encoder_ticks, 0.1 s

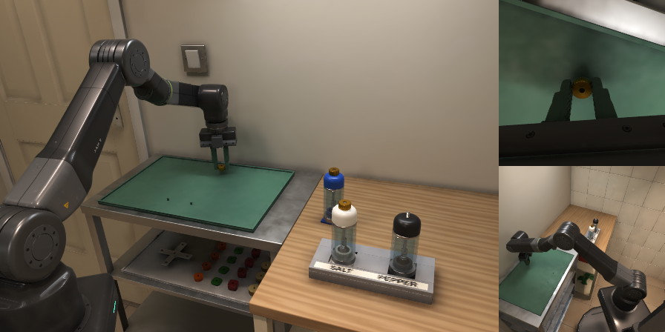R joints -60 66 44 0 70 -17, 467 569 39, 0 0 -100, 97 -23 0, 23. Torso joints 475. Base. Camera 364 -651 603, 14 89 -43, 98 -19 -7
1369,2802,2546,2049,2845,1852,23,475,0,0,2048

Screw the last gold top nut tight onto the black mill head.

1400,2754,2592,2049,2847,1761,0,475,0,0,2048
